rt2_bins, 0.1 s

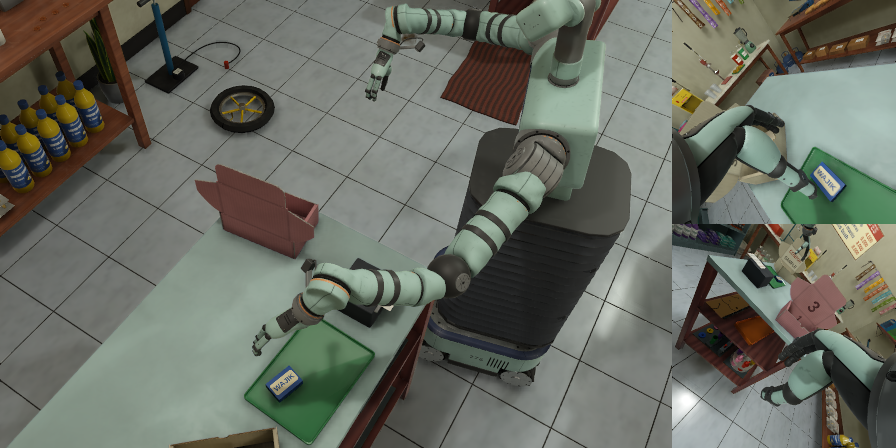R 493 -101 969, 2 10 -100, 26 96 10, 44, tips 13 11 105, 18 67 105, 3 67 106. L 484 720 1019, 12 -9 -99, -66 -75 -2, 81, tips 13 10 103, 18 -88 104, 3 -88 106. Base. Camera 218 1237 2180, 17 -57 -80, -95 -30 2

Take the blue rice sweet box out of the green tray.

0 128 128 128 128 128 128 119 128 128 128 128 128 128 128 128 128 127 131 109 124 124 136 0 128 128 128 128 128 128 128 128 128 128 128 128
